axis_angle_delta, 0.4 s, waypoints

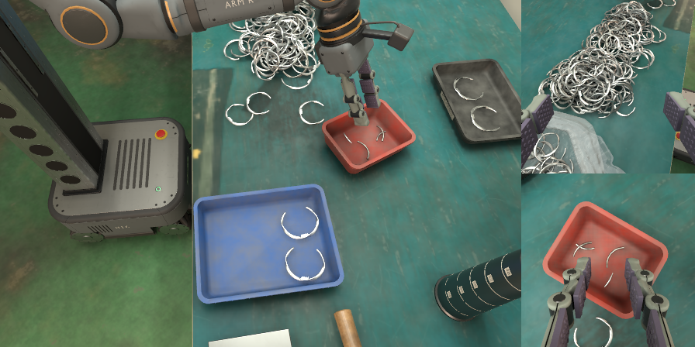R 672 -313 857, 39 -30 -87, -61 -79 0, 36. L 498 314 971, 27 -75 -60, -94 -35 2, 106. Camera 455 -701 1347, 4 49 -87, 100 -9 -1

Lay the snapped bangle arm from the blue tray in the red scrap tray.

right position: -1.7 1.4 4.1; rotation: 0.01 0.82 -0.57 0.3; gripper: 6.0
left position: 0.0 0.0 0.0; rotation: 0.62 -0.71 0.32 0.1
